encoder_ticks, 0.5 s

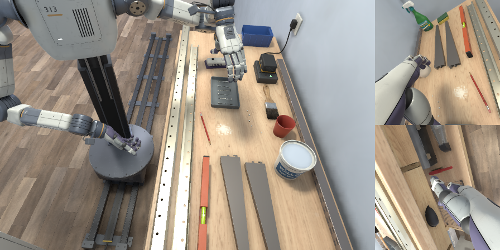R joints 19 23 -61 103 -129 39 -54, 386 133 867, -6 100 2, 35 3 -93, 0, tips 64 95 80, 23 80 105, 4 84 111, -13 79 106, -32 69 91. L joints -19 63 52 128 74 -94 15, 383 454 1136, 0 0 -100, -100 0 0, 96, tips 15 36 106, 21 -130 107, 4 -130 108, -13 -131 105, -30 -123 86. Torso joints 766. Base. Camera 945 122 1602, -59 23 -78, 32 95 4
2261,2309,1351,3215,583,2487,1431,0,64,95,80,23,80,105,4,84,111,-13,79,106,-32,69,91,1834,2767,2637,3500,2892,984,2223,96,15,36,106,21,-130,107,4,-130,108,-13,-131,105,-30,-123,86,766,0,0,2048

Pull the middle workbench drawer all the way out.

2091,2261,1350,3140,603,2264,1450,0,64,96,79,23,81,105,4,84,111,-13,79,105,-32,69,91,1834,2768,2636,3500,2892,985,2223,96,16,36,106,21,-130,107,4,-130,109,-13,-131,105,-31,-124,84,766,0,0,2048
